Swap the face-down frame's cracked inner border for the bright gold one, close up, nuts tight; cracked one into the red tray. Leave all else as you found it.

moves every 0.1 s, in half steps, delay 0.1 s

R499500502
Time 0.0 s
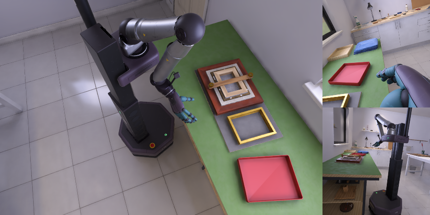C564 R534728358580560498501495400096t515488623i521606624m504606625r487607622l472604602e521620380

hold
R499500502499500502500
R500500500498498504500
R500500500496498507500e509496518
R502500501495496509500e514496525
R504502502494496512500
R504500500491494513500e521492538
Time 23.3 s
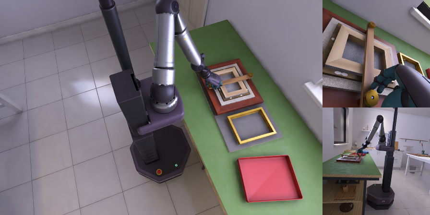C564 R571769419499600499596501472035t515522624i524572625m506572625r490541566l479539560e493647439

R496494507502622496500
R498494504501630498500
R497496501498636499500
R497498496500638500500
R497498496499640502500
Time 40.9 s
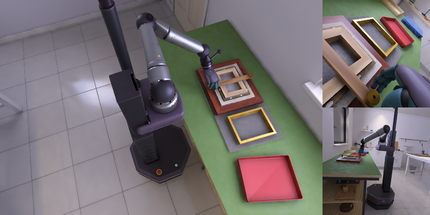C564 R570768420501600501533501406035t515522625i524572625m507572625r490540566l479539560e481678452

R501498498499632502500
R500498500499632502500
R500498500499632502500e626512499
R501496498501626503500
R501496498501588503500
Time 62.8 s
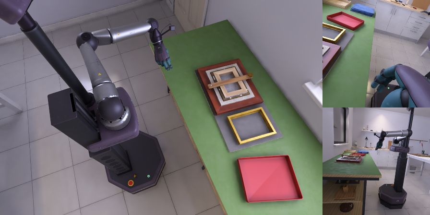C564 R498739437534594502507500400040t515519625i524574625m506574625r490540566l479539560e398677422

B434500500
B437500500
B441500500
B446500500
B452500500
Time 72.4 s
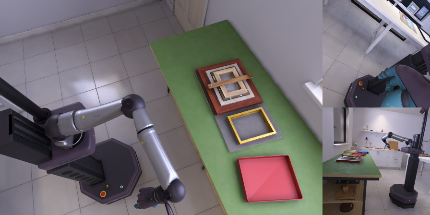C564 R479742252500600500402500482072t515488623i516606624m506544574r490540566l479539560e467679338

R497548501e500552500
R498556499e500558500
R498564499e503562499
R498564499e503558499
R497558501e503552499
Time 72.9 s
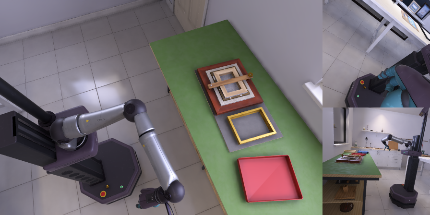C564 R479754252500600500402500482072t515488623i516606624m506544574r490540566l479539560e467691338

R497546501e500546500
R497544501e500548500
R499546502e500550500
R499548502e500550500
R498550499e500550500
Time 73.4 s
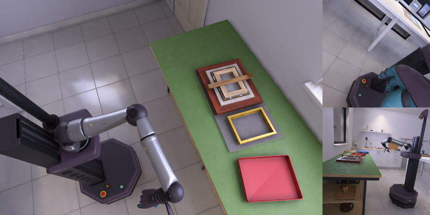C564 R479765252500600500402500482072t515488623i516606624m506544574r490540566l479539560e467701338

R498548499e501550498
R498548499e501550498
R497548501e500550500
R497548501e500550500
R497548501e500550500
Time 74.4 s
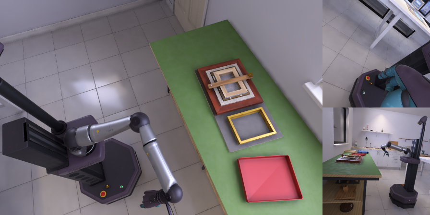C564 R479786252500600500402500482072t515488623i516606624m506544574r490540566l479539560e467723338

R497548501e500552500
R497552501e500554500
R497552501e500554500
R498552499e500554500
R500552500e500554500
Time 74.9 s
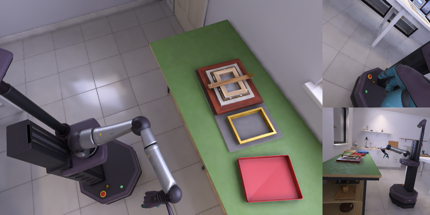C564 R479798252500600500402500482072t515488623i516606624m506544574r490540566l479539560e467734338

R500552500e500554500
R497552501e500554500
R497552501e500554500
R497552501e500554500
R498550499e500554500
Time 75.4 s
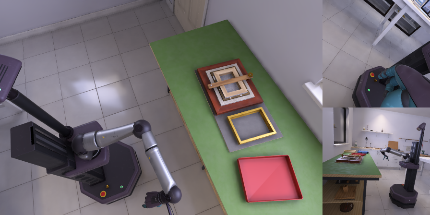C564 R479809252500600500402500482072t515488623i516606624m506544574r490540566l479539560e467746338

R498546499e500552500
R498538499e498548499
R497530501e499534497
R499520502e500524500
hold
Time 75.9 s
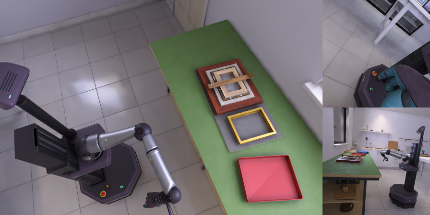C564 R479818252500600500402500482072t515488623i516606624m506544574r490540566l479539560e467755338

hold
hold
R498500499
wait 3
R488508501498486499500t500511502i499490502
R479516503496468498500t500517502i499483502
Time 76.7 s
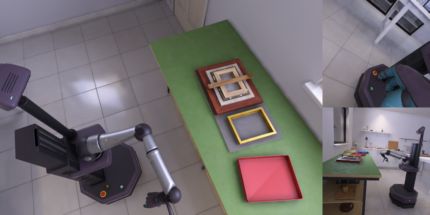C564 R479819252500600500402500481072t515488623i516605624m506544574r490540566l479539560e467755339

R463528506495446497500t500515501i500484501
R455536509493432496500t500510500i500489500
R446542509491420495500t500509500i500490500
R444544510489414495500t500512500i500488500e457470588
R440546508490410493500t500511500i500490500
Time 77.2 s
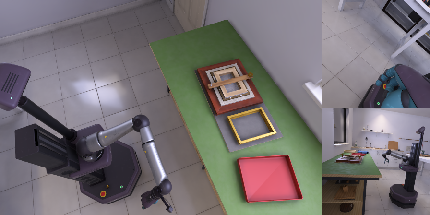C564 R471826253504600497419501441039t515509625i515583626m506544574r490540566l479539560e461751355

R441546506491410491500t500508500i500495500
R439546505494410490500t500500499i500496499
R438546507494414490500t500506499i501490499m500500498r500501498l500501498
R444542505495424493500t500501500i500497500m500500501r500501500l500501500
R453532505495436493500t501509499i501492499m500500499r500500499l500500499
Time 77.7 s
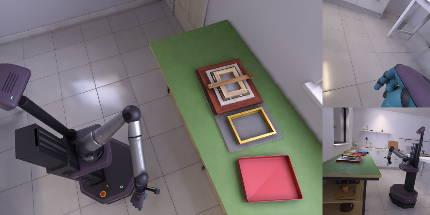C564 R459837254512599498473502404023t515519624i516570625m506544573r490540565l479539559e450725345

R462524503496442494500t500499500i500505500m500500501r500500501l500499501e415392300
R468522502497442492500i499504500e420432314
R468524502498438490500i499506501m500500501l500500501e430466328
R464530504502436487500e437490336
R459534506504428488500e437510336
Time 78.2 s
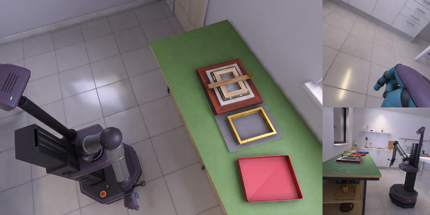C564 R451843254516599502518499402024t515520624i515574625m506544574r490540566l479539560e434710306

R453540505506422488500e435526337
R448544505508416488500
R445548506510414489500
R443550507511412492500
R441550506510410494500
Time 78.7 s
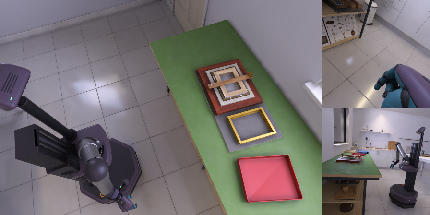C564 R441852256518597517570499429025t515519624i515575626m506544574r490540566l479539560e421718275

R439552505512410495500
R439552505511410496500
R439554505512410499500
R439554505511410501500
R440554508511410501500
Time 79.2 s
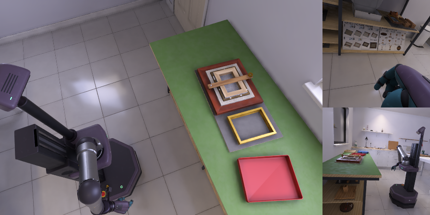C564 R429862258505595532599499488025t515519624i515575626m506544574r490540566l479539560e418733259

R442554509510410503500
R443556511511410505500
R442556513511410505500
R441556515510410507500
R439558518508410506500
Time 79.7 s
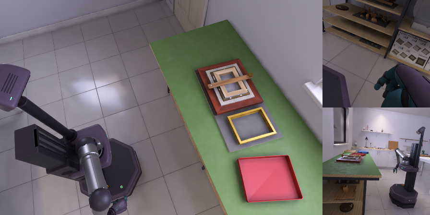C564 R416874260480592534585500552025t515519624i515575626m506544574r490540566l479539560e427751255

R437560522507410508500e559572516
R435564526504410509500e562572524
R431570530504412511500
R427576537502414510500e584588556
R422582548503426508500e573596555
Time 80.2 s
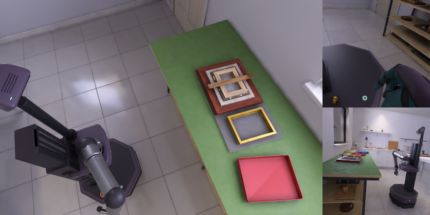C564 R401888265456588516535500594025t515519624i515575626m506544574r490540566l479539560e441768261

R419584558501444507500
R418586564500466504500
R423586568
R429584565
R437580558
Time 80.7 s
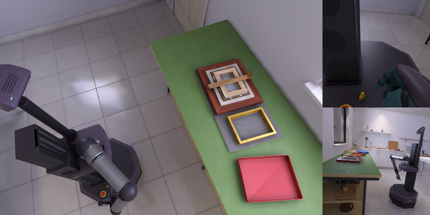C564 R384907277450587502503499600025t515519624i515575626m506544574r490540566l479539560e446788265

R451566543e470566485
R465552529e471548486
R479532514e480528490
hold
hold
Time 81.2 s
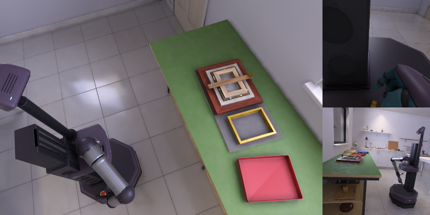C564 R375919284450587502503500600025t515519624i515575626m506544574r490540566l479539560e441798263

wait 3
R499500502
R501502503
hold
R501500503
hold
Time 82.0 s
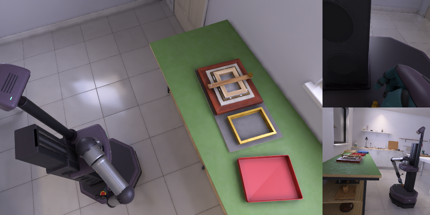C564 R375919285450587502503500600025t515519624i515575626m506544574r490540566l479539560e441798263

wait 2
R498500499499500493500
R496498500499502484500
R496498500498502472500
R496498500498504463500
R493500501498506454500
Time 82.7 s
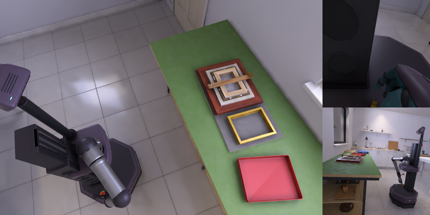C564 R375920285462593502504500600025t515519624i515575626m506544574r490540566l479539560e433794255

R491498500498506447500
R490500502496506442500e331462421
R491500500495506439500e333474440
R490502502494506441500e352490461
R491504500495506444500e373500476
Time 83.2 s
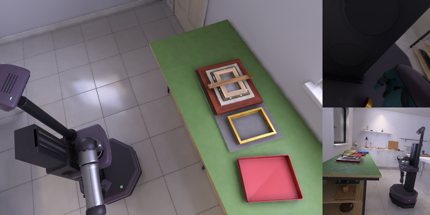C564 R375920285503600500509500600025t515519624i515575626m506544574r490540566l479539560e401786240

R493508501495504453500e403514489
R493512501496504460500e426524496
R497516501496502473500e457528501
R497520501497502483500e483528503
R500516500
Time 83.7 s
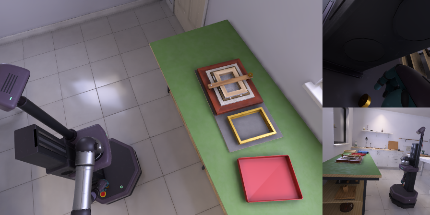C564 R375923284530595497511500599025t515519624i515575626m506544574r490540566l479539560e386791239

hold
hold
hold
R501510498499498502500e521514504
R499522497e532530507
R501528498500498500500e536536509
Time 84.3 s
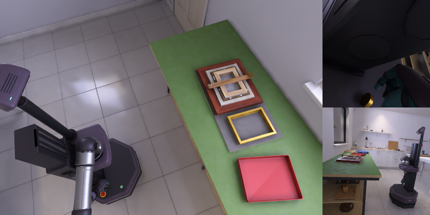C564 R375925284531595496511500599025t515519624i515575626m506544574r490540566l479539560e389795240

R501524498500498500500e527532509
R500516500
hold
hold
hold
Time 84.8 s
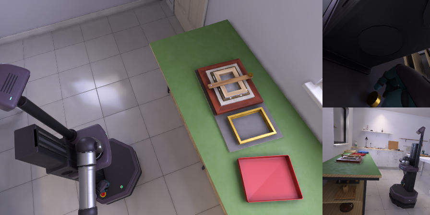C564 R375929284531595497510500599025t515519624i515575626m506544574r490540566l479539560e392799241

Rt500505500i500494500
hold
Rt500505500i500494500
Rt500504500i500494500
Rt500503500i500494500
Rt500503500i500493499
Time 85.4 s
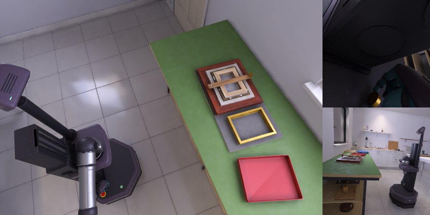C564 R375929284531595497510500599015t515525624i515567626m506544574r490540566l479539560e392799241

Rt500501500i500496499
Rt500506499i501492498m500500498r500500499l500500498
Rt501511497i502490497m500500497r500500497l501500497
Rm500500497
Rt500512497i501489497m500500497r500500497l501501497
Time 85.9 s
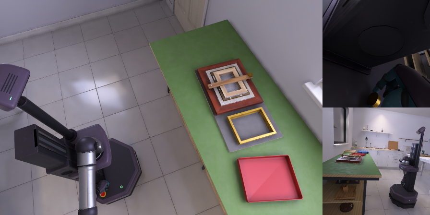C564 R375929284531595497510500599014t515526624i516565626m506544572r490540564l479539557e392799241

Rm500500497r500500497
Rt501510498m500500497l500500498
Rm500500497r500500497l500500498
hold
R500492500t501511498m500500497r500501497l500501498
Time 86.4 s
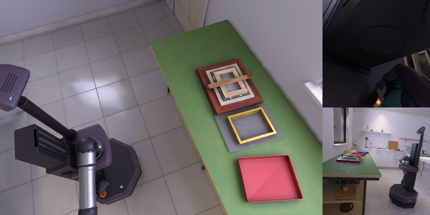C564 R375929284531595497510500599014t515526624i515565625m506544567r491540560l479540554e392799241

R500480500e514486498
R503464499500500504500m500500497r499501498l500501498e540476500
R509446496501500512500e566458502
R522432488503504520500
R537422481505512530500m500501499r500501499l500501499
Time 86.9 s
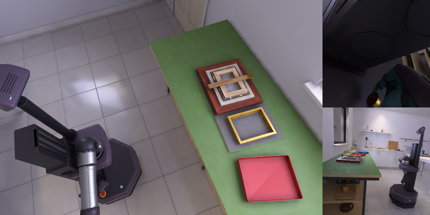C564 R375922284527596497510500599013t515526624i515565625m506544564r490541557l478541551e401792241

R556420470506526532500
R571422462507542530500
R580428457505554525500
R583436457506560519500
R583440457508562515500e526426515
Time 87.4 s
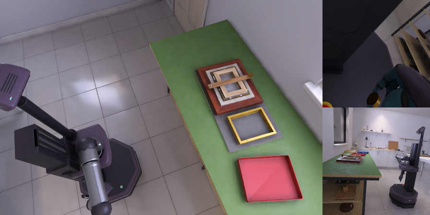C564 R387906276505600498536500593014t515526624i515565625m506545563r490542556l478542551e419775246

R583444457508562511500
R583444457509564509500
R583446457509564509500
R587444461509564509500
R592442468510562507500
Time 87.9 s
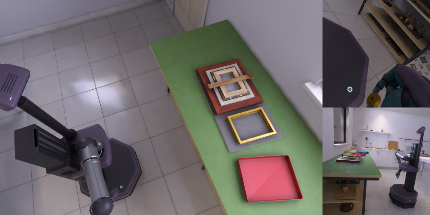C564 R405894267496600504574500567014t515526624i515565625m506545563r490542556l478542551e423761249

R601440482512562506500
R609438493513560505500e519428537
R614438509513556505500e523428543
R617438521513550505500e525428548
R616440536514542503500
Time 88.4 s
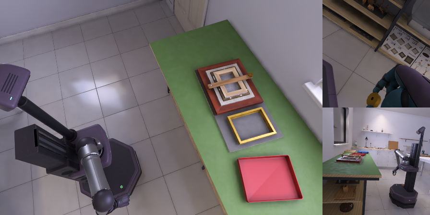C564 R428881265495599516596500528014t515526624i515565625m506545563r490542556l478542551e428745258

R614444549514534503500
R611448559513528500500
R608452566512522499500t500511497r500501500
R604454573512518499500
R602456578511514501500
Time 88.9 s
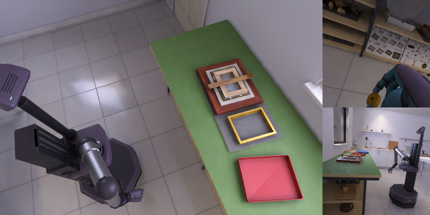C564 R452870276499596526600500505014t515526624i515565625m506545563r490543556l478542551e434734270

R599458584511510501500
R595460591512508499500
R588462596512506499500
R583462602512504499500
R573464609512502499500
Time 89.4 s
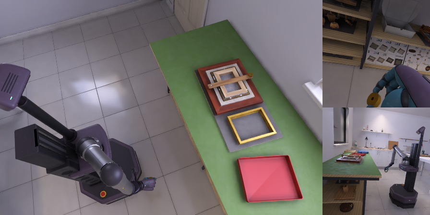C564 R473861295500594534600500498014t515526624i515565625m506545563r490543556l478542551e440726284

R563466615512502499500
R551468620512500499500
R540472625513500497500
R529474629513498497500
R518478632513496500500
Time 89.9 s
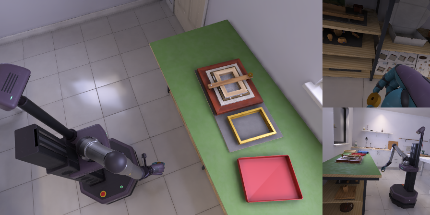C564 R486854321501590543600500498014t515526624i515565625m506545563r490543556l478542551e444723296

R506480633513494500500
R495484634512494499500
R483488635512492499500
R475490633512492499500
R465494630511490501500
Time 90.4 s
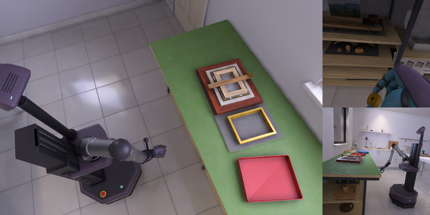C564 R486851351499586551600500502014t515526624i515565625m506545563r490543556l478542551e449722310

R461494630512490499500
R455496628511490501500
R449496627511490501500
R444496624511490501500
R440496622511490501500
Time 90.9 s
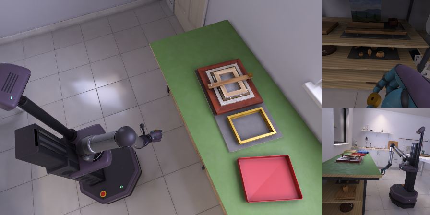C564 R477850379494582557600500510014t515526624i515565625m506545563r490543556l478542551e452725326

R436496618511490501500
R431496615511492501500
R422498610511492501500
R414498607511492501500
R408498601511492501500
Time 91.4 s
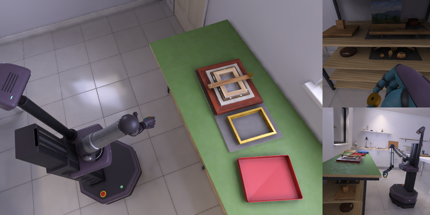C564 R463849405490577563599500516014t515526624i515565625m506545563r490543556l478542551e453729344

R403498594510492503500
R396498586510494503500
R389498578510494503500
R383498571510496503500
R382498566511496501500
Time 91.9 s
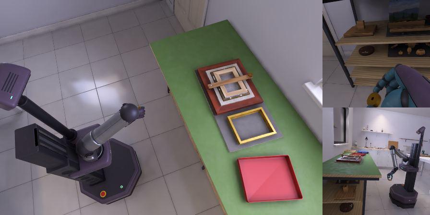C564 R441849424485572568598500521014t515526624i515565625m506545563r490543556l478542551e450735362

R382500561508496502500
R385498558508496502500
R393498551508496502500
R406498544508496502500
R423500537
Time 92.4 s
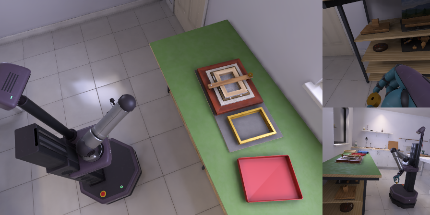C564 R416849438483568572597500524014t515526624i515565625m506545563r490543556l478542551e443744379

R440498530504498500500
R457498519
R477498511
hold
R497498501
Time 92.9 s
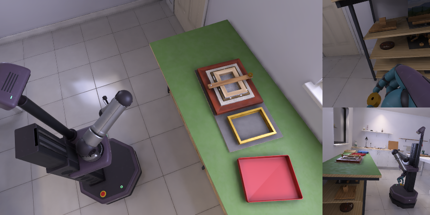C564 R406849443482566573597500525014t515526624i515565625m506545563r490543556l478542551e439747386

hold
R499498497
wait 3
R499498497
hold
hold
R499496497
R499490497
R499482497e497480501
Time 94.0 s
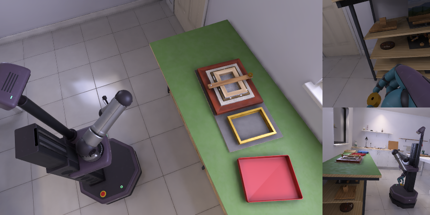C564 R406849443482566573597500525014t515526624i515565625m506545563r490543556l478542551e439747385

R501472498e497472501
R500462500e498462504
R500456500e499456502
R498446499e498448499
R499438497e498440495
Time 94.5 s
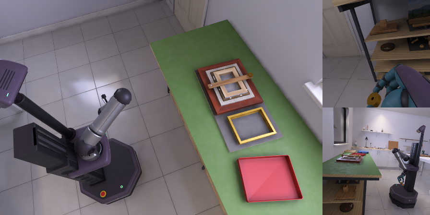C564 R406842443481566573597500525014t515526624i515565625m506545563r490543556l478542551e438738385

R499438497e498440495
R499444497t502511498i501490498e499446497
R499448497e500450500
R499448497e500450500
R499450497e502452501
